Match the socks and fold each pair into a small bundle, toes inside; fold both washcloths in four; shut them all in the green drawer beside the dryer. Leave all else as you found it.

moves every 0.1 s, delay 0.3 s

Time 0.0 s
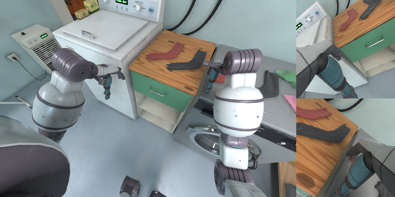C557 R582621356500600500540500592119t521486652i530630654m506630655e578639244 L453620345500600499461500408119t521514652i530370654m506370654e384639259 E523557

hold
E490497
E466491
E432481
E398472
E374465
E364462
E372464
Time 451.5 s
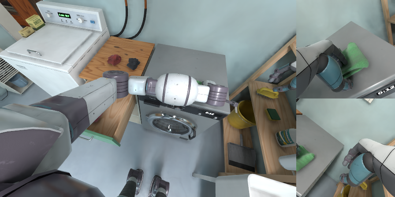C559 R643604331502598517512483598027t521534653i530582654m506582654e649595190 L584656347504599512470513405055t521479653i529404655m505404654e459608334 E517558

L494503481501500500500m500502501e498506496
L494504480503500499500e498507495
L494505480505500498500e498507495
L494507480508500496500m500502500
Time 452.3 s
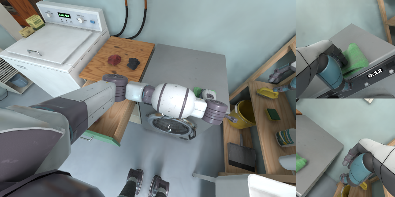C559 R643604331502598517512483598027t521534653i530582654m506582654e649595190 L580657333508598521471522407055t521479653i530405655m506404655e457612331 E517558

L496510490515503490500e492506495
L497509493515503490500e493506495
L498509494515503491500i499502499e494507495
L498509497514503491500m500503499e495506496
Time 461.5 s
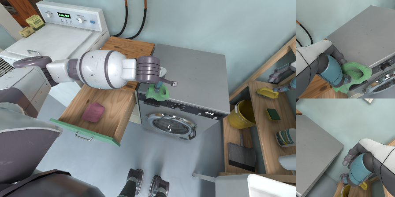C559 R643604331502598517512483598027t521534653i530582654m506582654e649595190 L511630345501600498470498405011t520465654i530432655m506434654e387587332 E517558

L468502506497500502500
L469502505496500501500
L470501505496500501500e471483487
L470501504496500501500
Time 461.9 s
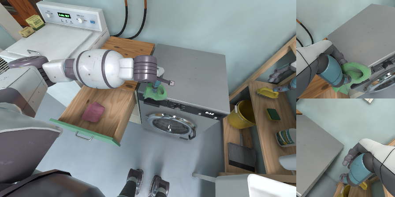C559 R643604331502598517512483598027t521534653i530582654m506582654e649595190 L506630346499600497470497405011t520465654i530432655m506434654e383586330 E517558

L470502503495500502500
L469503502495499502500
L468503501495499502500
L467503500496500501500
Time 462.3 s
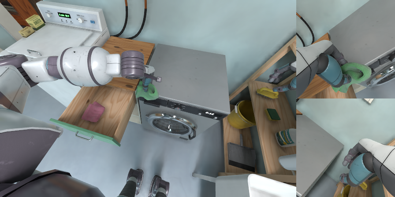C559 R643604331502598517512483598027t521534653i530582654m506582654e649595190 L494631348498600492470492405011t520465654i530432655m506434654e371580324 E517558

L468503499496500501500i499507498
L468503498495500501500
L469503498495500502500
L469503498495500502500t502485497e478480481
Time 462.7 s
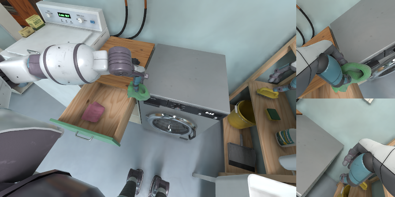C559 R643604331502598517512483598027t521534653i530582654m506582654e649595190 L482632348496599486471485406011t520465654i530432655m506434654e360574317 E517558

L469504497495500502500m500504499e479479481
L469504496495500501500i500507497
L470505495496500501500i500508497m500505499
L471505495496500501500t502484496
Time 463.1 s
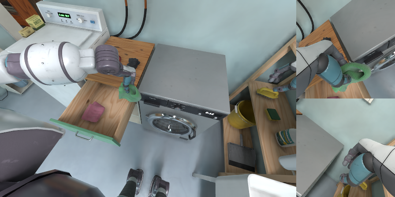C559 R643604331502598517512483598027t521534653i530582654m506582654e649595190 L469633347494598480471479407011t520465654i529432655m506434654e351567309 E517558

L472505494495499502500
L474506494495499502500i500508498
L475506493495500502500
L476506493495500501500
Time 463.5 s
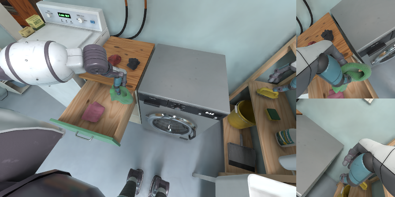C559 R643604331502598517512483598027t521534653i530582654m506582654e649595190 L457635345492596474471473408011t520465654i530433654m505435654e343560300 E517558

L477507492496500501500m501505498
L478508492496500501500t502483496i499508497
L478510491495500502500
L479511490495500502500
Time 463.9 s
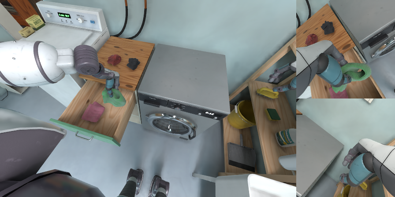C559 R643604331502598517512483598027t521534653i530582654m506582654e649595190 L446638342490594468472466410010t520465654i530434655m505435655e338554293 E517558

L479513488495500502500
L480514487495500501500
L479516486495500501500
L480518485496500501500
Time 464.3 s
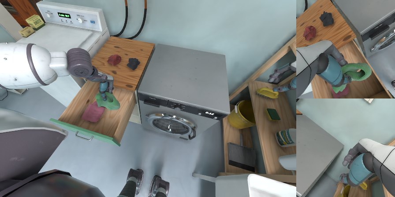C559 R643604331502598517512483598027t521534653i530582654m506582654e649595190 L437641338488592462473461412010t520466655i530434655m506436654e335550288 E517558

L481519483496500502500
L482519483496500502500
L482520482495500502500
L483521482495500501500
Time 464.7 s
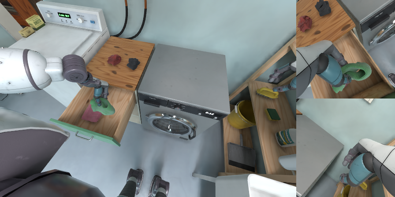C559 R643604331502598517512483598027t521534653i530582654m506582654e649595190 L429648332487589457473455415010t520466655i530434655m506436654e332546283 E517558

L484520483496500501500
L487518484496500501500
L490514486497500501500
L493510490498500501500
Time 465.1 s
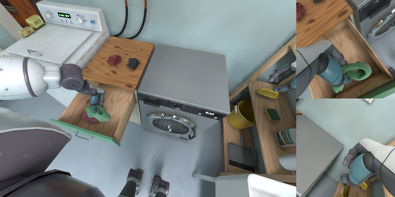C559 R643604331502598517512483598027t521534653i530582654m506582654e649595190 L422656325485586452474449418010t520466655i530434655m506436654e331544280 E517558

L496505495
hold
hold
hold
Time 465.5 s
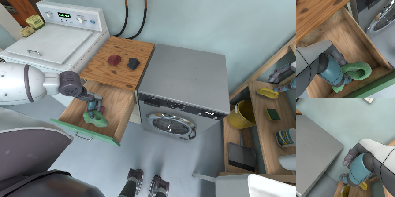C559 R643604331502598517512483598027t521534653i530582654m506582654e649595190 L417661319484584448475446420010t520466655i530434655m506436654e330544278 E517558

hold
hold
hold
hold
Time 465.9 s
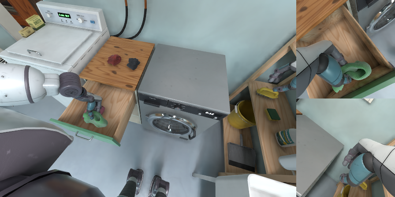C559 R643604331502598517512483598027t521534653i530582654m506582654e649595190 L417662318484584448475446420010t520466655i530434655m506436654e330544278 E517558

hold
hold
hold
hold
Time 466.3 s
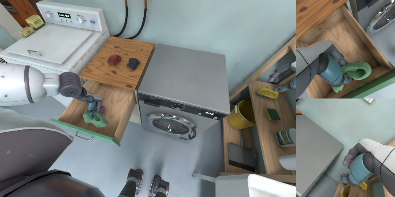C559 R643604331502598517512483598027t521534653i530582654m506582654e649595190 L417662318484584448475446420010t520466655i530434655m506436654e330544278 E517558

hold
hold
hold
hold
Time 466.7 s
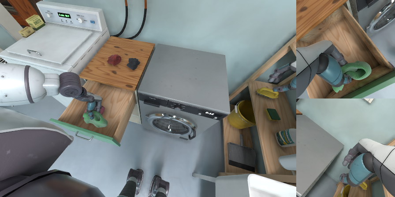C559 R643604331502598517512483598027t521534653i530582654m506582654e649595190 L417662318484584448475446420010t520466655i530434655m506436654e330544278 E517558

hold
hold
hold
hold
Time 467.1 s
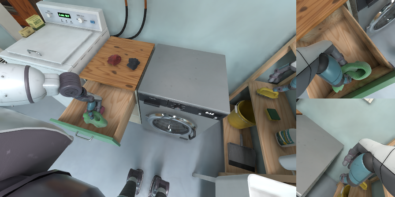C559 R643604331502598517512483598027t521534653i530582654m506582654e649595190 L417662318484584448475446420010t520466655i530434655m506436654e330544278 E517558

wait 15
L500503500499500500500
L500506499
L501510498
L501512498
L501514498499500500500
L500516498
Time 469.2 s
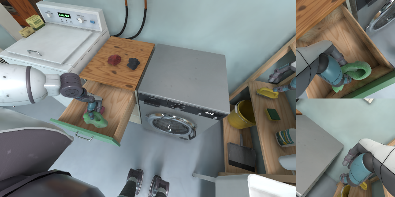C559 R643604331502598517512483598027t521534653i530582654m506582654e649595190 L417663318484584448475445420010t520466655i530434655m506436654e331544279 E517558

L500517498
L501517498499500501500
L501516499
L501516499
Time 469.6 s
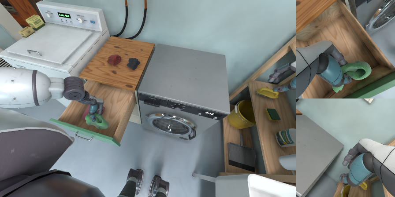C559 R643604331502598517512483598027t521534653i530582654m506582654e649595190 L417669317484583447475444421010t520466655i530434655m506436654e331547281 E517558

L500516500499500500500
L501517500
L501517500
L501516500
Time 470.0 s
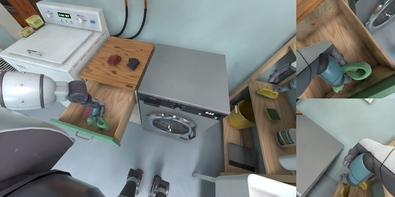C559 R643604331502598517512483598027t521534653i530582654m506582654e649595190 L418676317483583446475444421010t520466655i530434655m506436654e333551283 E517558

L501516500499500501500
L501517501498500501500
L501518503e506510510
L501517504499500500500e506510509
